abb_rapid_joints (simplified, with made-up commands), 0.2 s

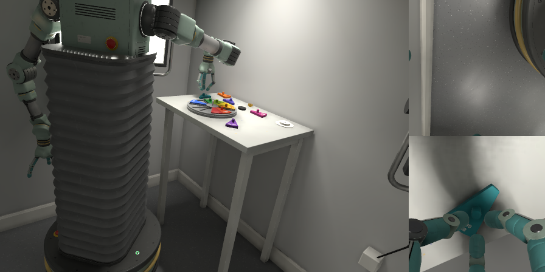R joints 67 41 -67 79 -146 114 96, 564 -309 918, 0 0 -100, 18 98 0, 21, tips 0 -19 146, 16 9 146, -17 10 146. L joints 6 42 -90 59 -164 20 -25, 106 388 456, 0 0 -100, 0 -100 0, 142, tips 0 82 147, 71 -41 147, -71 -41 147. Torso joints 431. Base. Camera -1027 -555 1288, 92 12 -38, 18 -97 13
T_ROB_R: MoveAbsJ [66.8,41.5,-67.4,78.7,-145.6,113.7,96.3], v10, fine, tool0;
T_ROB_R: g_MoveTo 21.4;
T_ROB_R: Set_thumb [0.0,-18.6,146.1];
T_ROB_R: Set_index [16.0,9.0,146.4];
T_ROB_R: Set_middle [-16.5,9.6,146.1];
T_ROB_L: MoveAbsJ [6.4,42.0,-90.0,58.5,-164.2,20.2,-24.9], v10, fine, tool0;
T_ROB_L: g_MoveTo 142.1;
T_ROB_L: Set_thumb [0.0,82.0,146.6];
T_ROB_L: Set_index [71.1,-41.0,146.5];
T_ROB_L: Set_middle [-71.1,-41.0,146.5];
Set_torso [430.5];
Set_base [0.0,0.0,0.0];

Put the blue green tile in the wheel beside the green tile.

T_ROB_R: MoveAbsJ [66.0,41.3,-67.2,78.2,-145.7,112.8,96.5], v30, fine, tool0;
T_ROB_R: Set_thumb [0.0,-18.7,146.1];
T_ROB_R: Set_index [16.4,9.1,146.5];
T_ROB_R: Set_middle [-16.7,9.8,146.2];
